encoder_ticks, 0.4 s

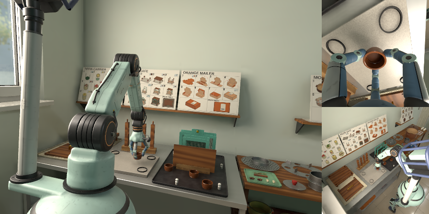R joints -6 39 101 -2 34 -120, 500 51 78, 0 -1 -100, -61 80 -1, 47, tips 0 -33 146, 27 15 146, -27 15 146. Torso joints 307. Base. Camera -548 -367 533, 96 26 -14, 27 -96 5
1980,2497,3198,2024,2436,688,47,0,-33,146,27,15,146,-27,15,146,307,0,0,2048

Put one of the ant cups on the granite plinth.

1876,2581,3006,2025,2546,745,32,0,-23,143,13,8,141,-13,8,140,307,0,0,2048
